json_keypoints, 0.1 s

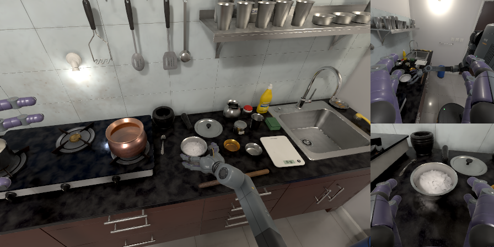R 717 -195 80, 85 23 -47, 26 -97 0, 151, tips 22 -90 174, 22 90 174, -22 90 174, -22 -90 174. L 422 252 585, 9 -99 -11, -99 -10 4, 151, tips 22 88 176, 22 -88 176, -22 -88 176, -22 88 176. Camera 132 -15 826, 74 -13 -66, -18 -98 0
{"right": {"points": [615.0, -222.0, 136.5, 695.2, -111.8, 80.2, 739.6, -277.3, 80.4], "thumb": [22.1, -90.1, 173.8], "index": [22.1, 89.8, 173.6], "middle": [-22.1, 89.8, 173.6], "ring": [-22.1, -89.8, 173.6]}, "left": {"points": [410.7, 371.1, 598.0, 336.8, 243.9, 588.0, 507.1, 260.8, 581.8], "thumb": [22.1, 87.6, 175.9], "index": [22.1, -87.7, 175.8], "middle": [-22.1, -87.7, 175.8], "ring": [-22.1, 87.7, 175.8]}}

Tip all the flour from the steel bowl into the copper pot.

{"right": {"points": [642.3, -218.0, 120.3, 722.3, -107.9, 63.6, 766.5, -273.4, 63.4], "thumb": [22.1, -90.0, 173.8], "index": [22.1, 86.8, 175.3], "middle": [-22.1, 86.8, 175.3], "ring": [-22.1, -86.8, 175.3]}, "left": {"points": [411.0, 371.0, 597.8, 337.1, 243.8, 587.9, 507.5, 260.6, 581.7]}}
